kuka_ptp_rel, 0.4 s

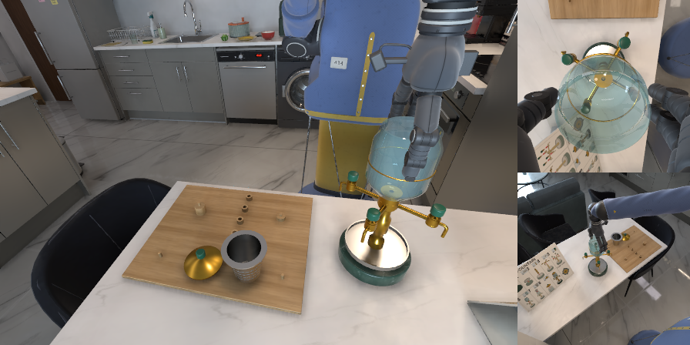R joints 142 -9 -140 81 -35 58 1, 803 169 1098, 0 0 -100, -100 -10 0, 114, tips 0 -69 177, 15 67 178, -15 67 178. Torso joints 546. Base. Camera 1258 102 1343, -72 -36 -59, -40 92 -7

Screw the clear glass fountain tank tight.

GRIP(87.2)
SET_thumb({thumb_x 0.0, thumb_y 7.1, thumb_z 0.0})
SET_index({index_x 0.0, index_y -9.8, index_z 0.5})
SET_middle({middle_x 0.0, middle_y -9.1, middle_z 0.0})
